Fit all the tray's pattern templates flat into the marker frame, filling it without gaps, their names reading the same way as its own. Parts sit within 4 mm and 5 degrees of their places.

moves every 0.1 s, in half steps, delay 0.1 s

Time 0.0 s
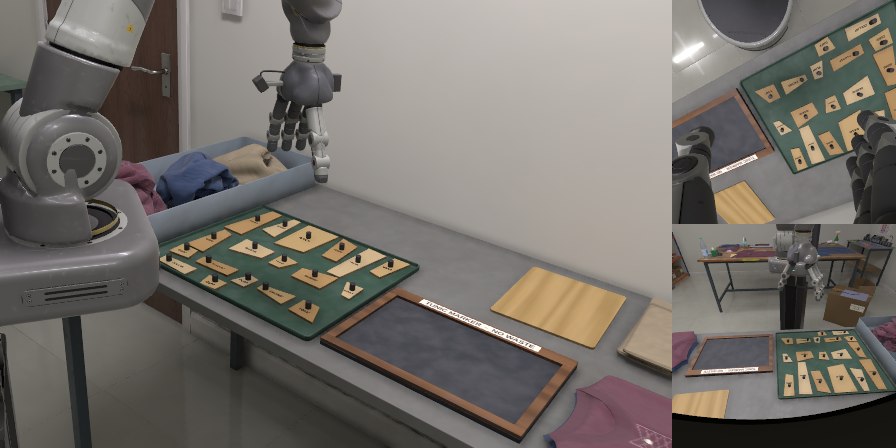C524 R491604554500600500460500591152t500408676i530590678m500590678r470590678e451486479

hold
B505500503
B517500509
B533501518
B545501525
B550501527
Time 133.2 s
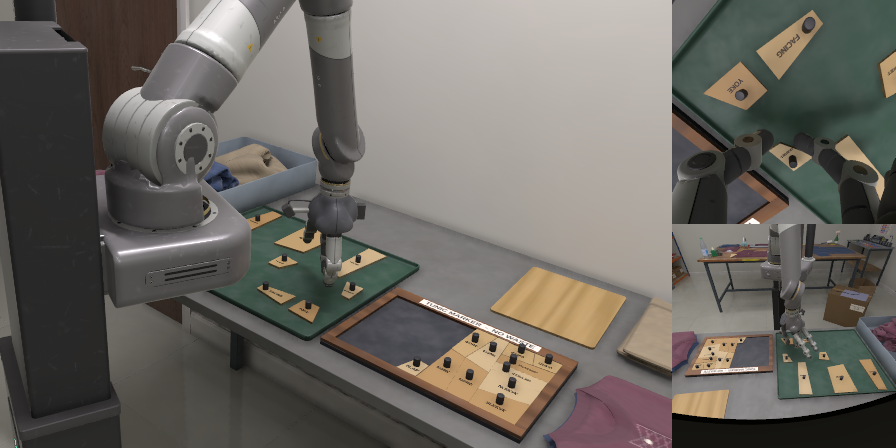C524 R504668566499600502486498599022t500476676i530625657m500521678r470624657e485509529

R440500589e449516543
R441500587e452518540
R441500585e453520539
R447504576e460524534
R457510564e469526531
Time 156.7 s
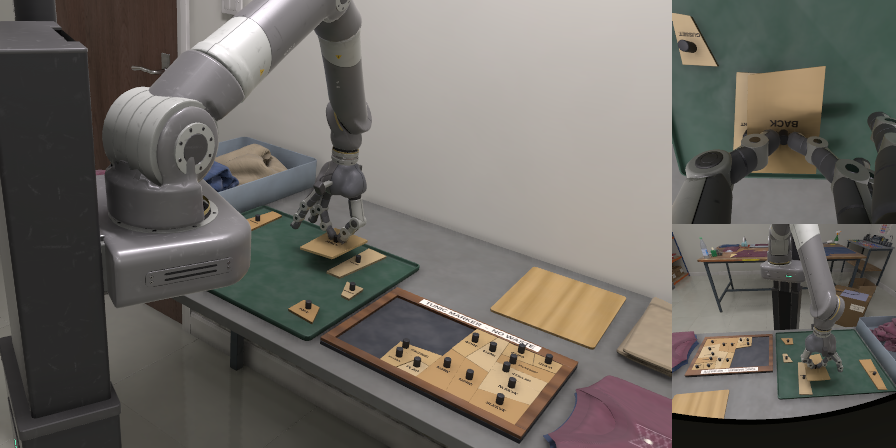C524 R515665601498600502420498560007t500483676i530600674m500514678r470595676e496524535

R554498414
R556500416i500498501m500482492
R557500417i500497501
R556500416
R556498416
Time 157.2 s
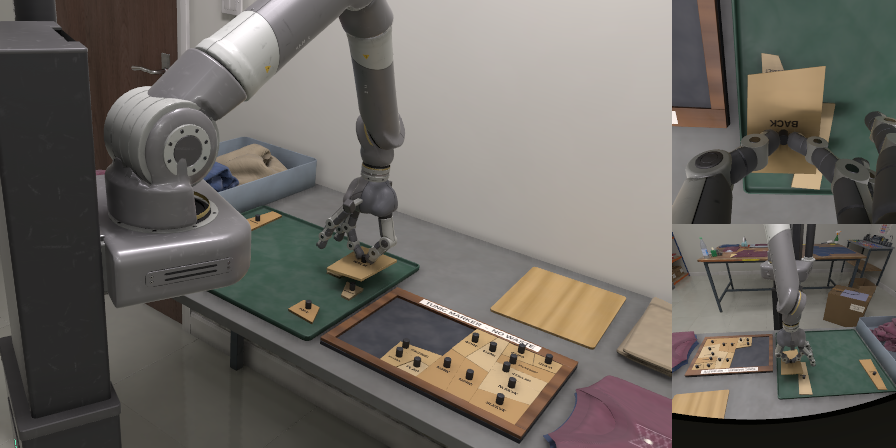C524 R531665578498600502420498560007t500483676i530595676m500514678r470594676e506518521

R554498414e525486455
R556500416
R556500416
R556500416
R556498416
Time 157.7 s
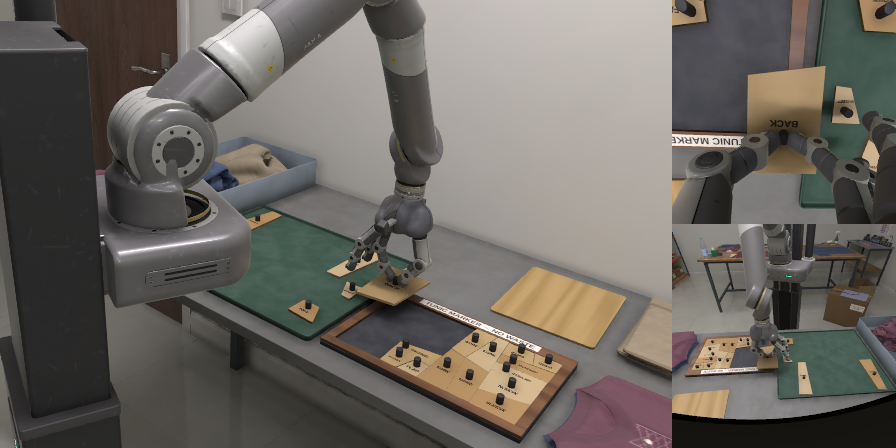C524 R545665556498600502420498560007t500483676i530595676m500514678r470594676e512516510

R556498416
R552502420
R544504432
R533510449
R523520466499500499500
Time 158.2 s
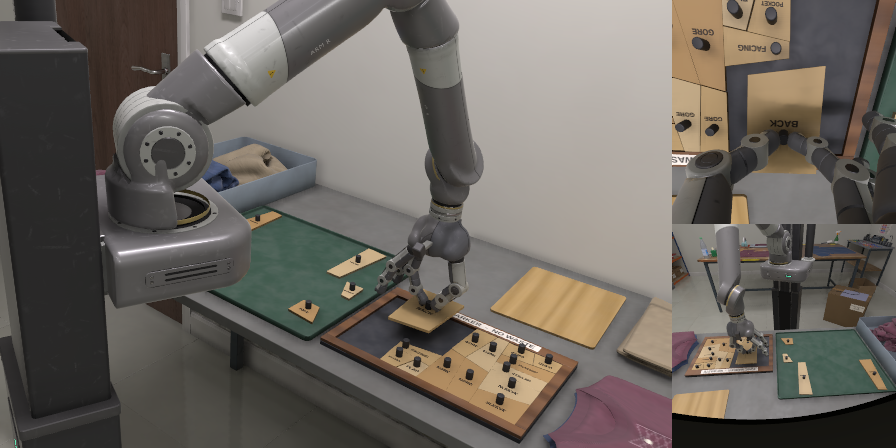C524 R559666535498600502420497560007t500483676i530595676m500514678r470594676e520515496

R513526482
R507524493
R501518496
hold
hold
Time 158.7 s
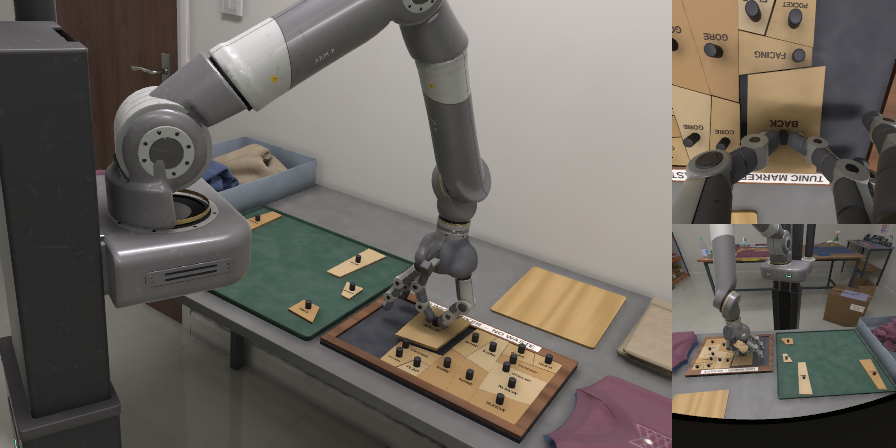C524 R562672532499600501420498560007t500483676i530595676m500514678r470594676e523520494

hold
R499502501
R499504504
R500508503500502500500
R500510500
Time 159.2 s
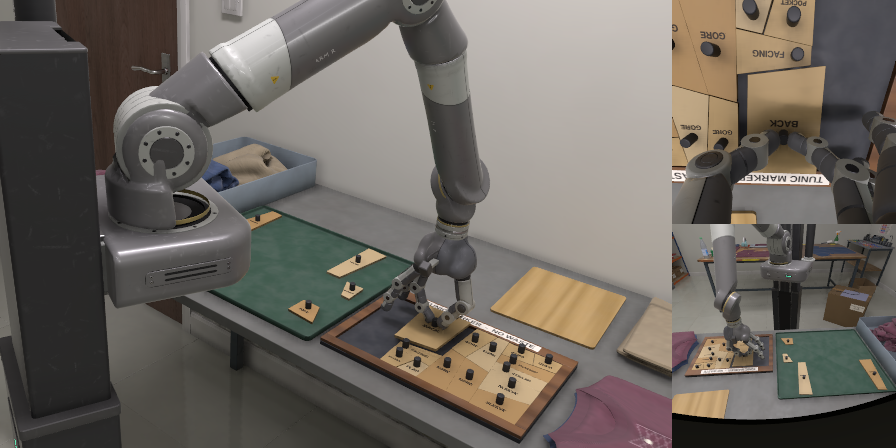C524 R561673532499600501420498560007t500483676i530595676m500514678r470594676e524520495

R504508496
R510506493
R514504491
R515500492
R510498495
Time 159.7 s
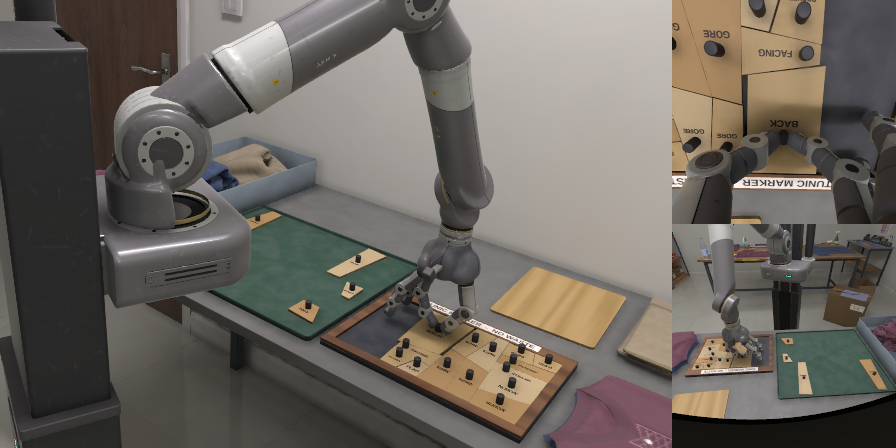C524 R564674531499600501421498561007t500483675i530595676m500514678r470594676e525522494

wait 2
R500500500t500506498m500490497
Rt500501500m500499500
Rt500498500m500501500
Rt500497500m500502500
Rt500496499m500503499
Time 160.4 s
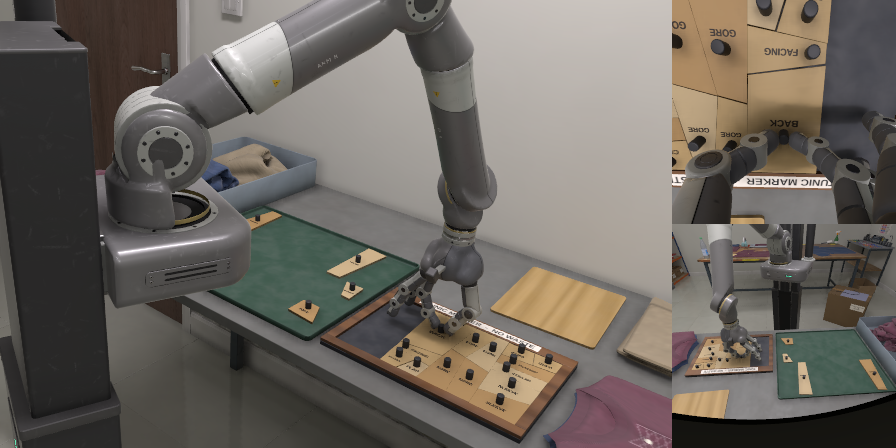C524 R565674530499600501421498561011t500482676i530595676m500516679r470594676e525522494

Rt500495499i500509496m500506499r500509496
Rt500496500i500519490r500519490
Ri500520488r500520488
R500494500i500516489r500516489
R500482500i500512490r500513490
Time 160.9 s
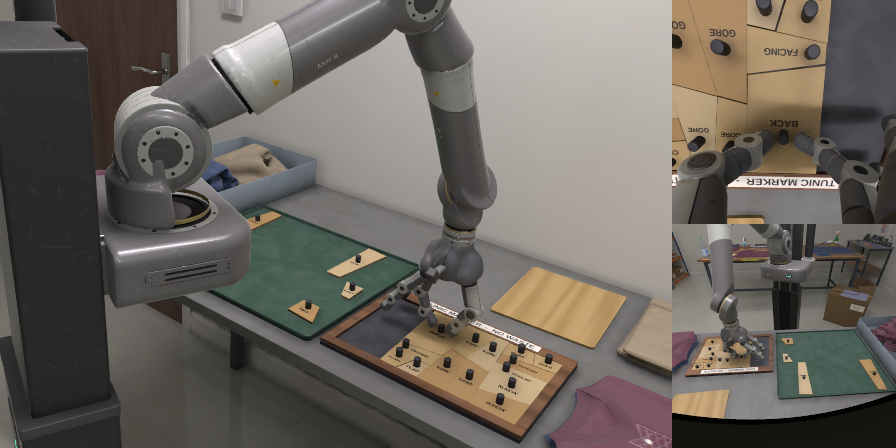C524 R565674530499600501421498561021t500477676i530615665m500521678r470615665e525522494

R496474502500502500500i500509493r500509493
R489470509500504500500r500506495
R477476522500512500500i500503498
R460486537500522500500
R447496546499528501500
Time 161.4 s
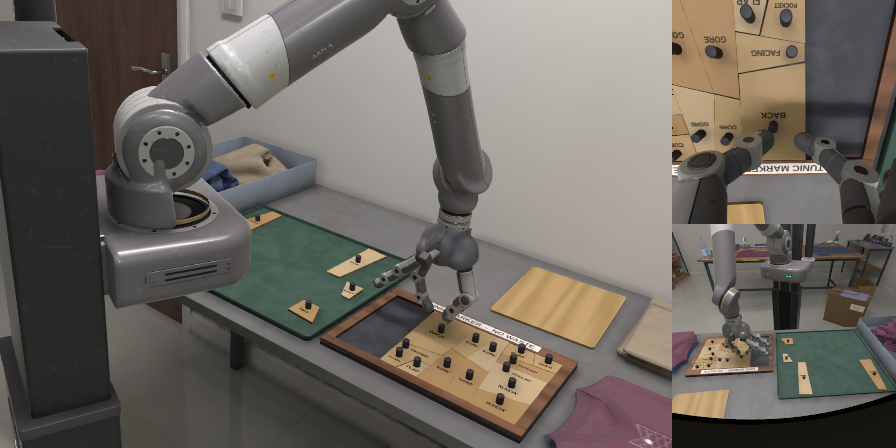C524 R559668535499600502427498568022t500477676i530625657m500522678r470624657e520516496

R444498552500530500500
R441500552500530500500
R440500553500528500500
R440500553500528500500e458492554
R441498555500528500500e457492553
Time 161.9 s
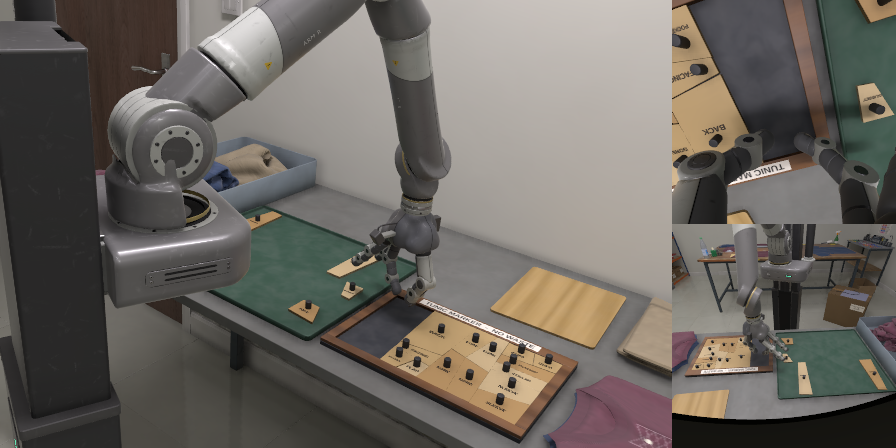C524 R543668549499600502449498586022t500477676i530625657m500522678r470624657e510514510

R441498552500528500500e460494547
R441500552501528501500e459496544
R441504552501528501500e458500546
R441508552500528500500e460506547
R451512545500526500500e465508541
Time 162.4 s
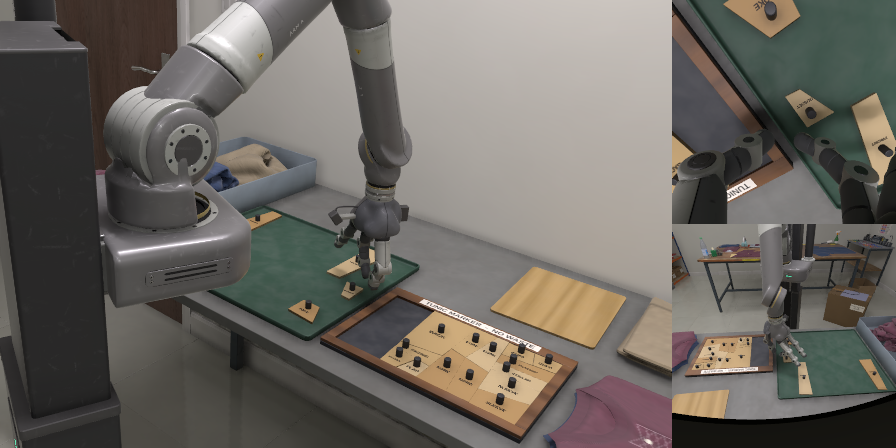C524 R528668563500600502472498596022t500477676i530625657m500522678r470624657e501513521

R467514530500522500500
R484512515500514500500
R493504505
hold
R500500500501500501500
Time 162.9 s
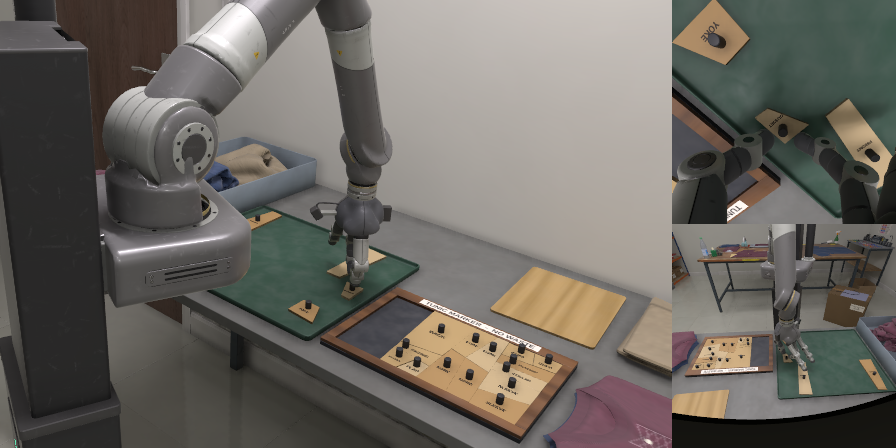C524 R522671568500600502486498599022t500477676i530625657m500522678r470624657e494515528

R501500499
hold
R500506500
R500520500
R501526499
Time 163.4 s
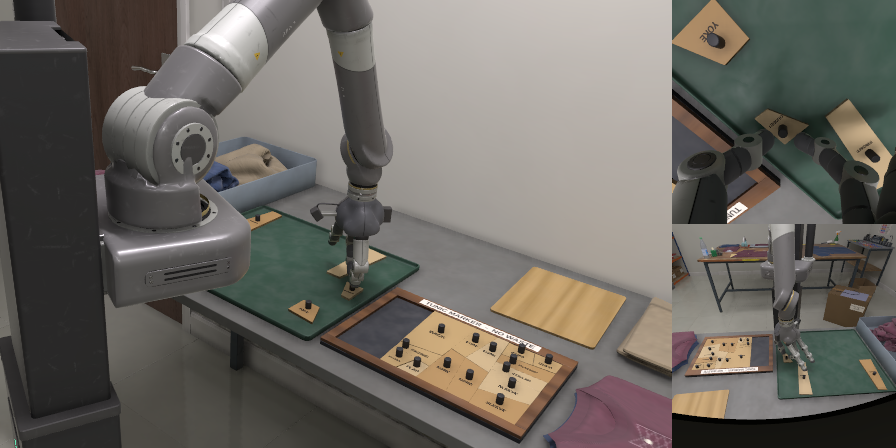C524 R522672568500600503486497599022t500477676i530625657m500522678r470624657e495515528

R501522499
R500512500
R500506500
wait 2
Rt500504500m500496500
hold
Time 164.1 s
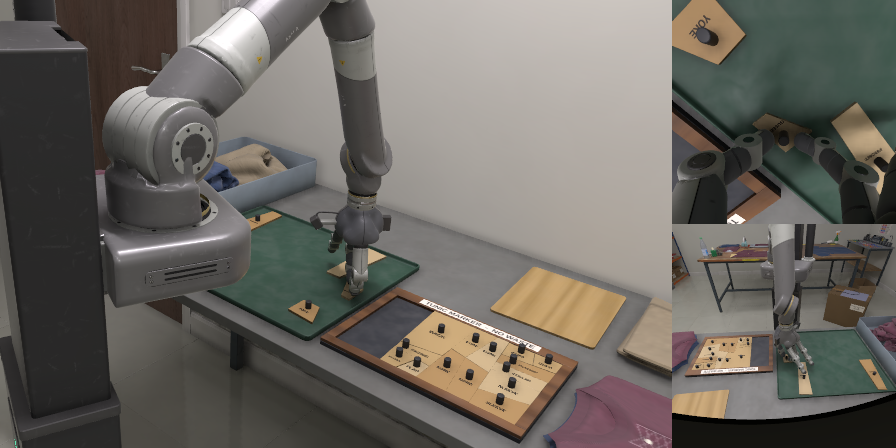C524 R522676568499600502486498599021t500477676i530625657m500521678r470624657e497518530

Rt500504500
Rt500504500m500496500
Rt500504500m500496500
Rt500504500m500496500
Rt500499500m500501500
Rt500503499i500499501m500494498r500498502
Rt500508497i500495504m500486494r500493506
Rt500511495i500491507m500482492
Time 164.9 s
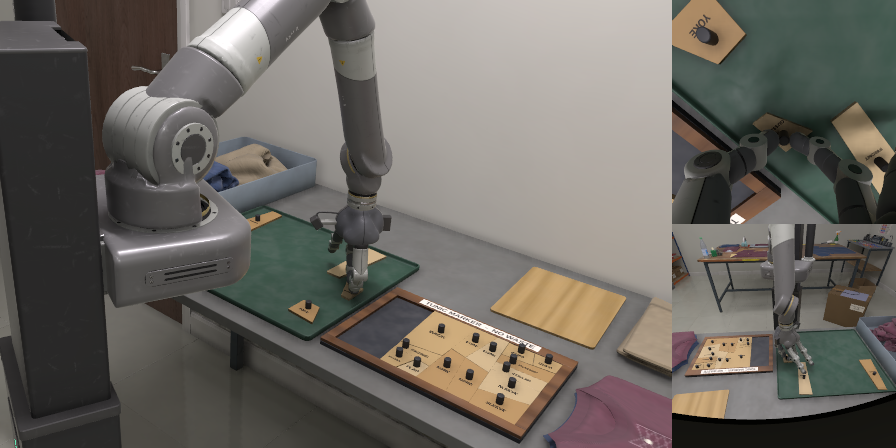C524 R522676568500600502486498599010t500482675i530624657m500516678r470624657e497519530

R500496500i500492506r500492506
R500488500t500511496i500492506m500483493r500492506
R501476499i500492505r500492506
R503466497i500492505r500492505
R514464491i500492505r500492505
